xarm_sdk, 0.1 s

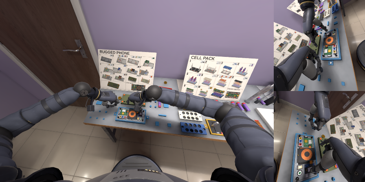R 450 17 842, -5 2 -100, 62 78 -1, 64, tips 15 -7 124, 15 100 125, 6 44 74, -10 39 65, -21 40 59. L 452 155 842, 0 -1 -100, -39 92 0, 0, tips 17 -40 105, 19 -51 107, 6 -43 68, -10 -41 60, -21 -40 55. Base. Head 0 50. Camera 127 0 1379, 65 0 -76, 0 -100 0
right.set_servo_cartesian([450.3, 16.9, 841.5, -179.2, -2.8, 141.4])
right.set_gripper_position(565)
right.move_thumb(15.1, -6.7, 124.1)
right.move_index(15.4, 100.4, 125.0)
right.move_middle(6.4, 43.9, 73.7)
right.move_ring(-9.7, 39.3, 64.6)
right.move_little(-21.1, 39.6, 58.9)
left.set_servo_cartesian([451.9, 154.5, 842.2, -179.8, -0.3, -157.1])
left.set_gripper_position(0)
left.move_thumb(17.3, -39.6, 105.4)
left.move_index(19.2, -51.3, 107.2)
left.move_middle(6.1, -43.3, 68.3)
left.move_ring(-9.9, -40.9, 60.4)
left.move_little(-21.1, -39.9, 54.7)
base.move(0.0, 0.0, 0.0)
head.move(0.1, 49.7)

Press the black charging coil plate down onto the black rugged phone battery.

right.set_servo_cartesian([459.0, 14.8, 848.4, -179.8, -0.7, 132.9])
right.set_gripper_position(564)
right.move_thumb(15.6, -6.1, 124.2)
right.move_index(15.5, 100.3, 125.0)
right.move_middle(6.5, 44.1, 73.4)
right.move_ring(-9.7, 40.1, 65.6)
right.move_little(-21.5, 39.5, 58.7)
left.set_servo_cartesian([451.8, 154.5, 842.2, -179.8, -0.3, -157.1])
left.move_thumb(17.6, -40.6, 105.2)
left.move_index(20.2, -49.4, 106.3)
left.move_middle(6.0, -43.4, 68.4)
left.move_ring(-10.0, -41.0, 60.3)
left.move_little(-21.1, -40.0, 54.9)
head.move(0.1, 49.6)
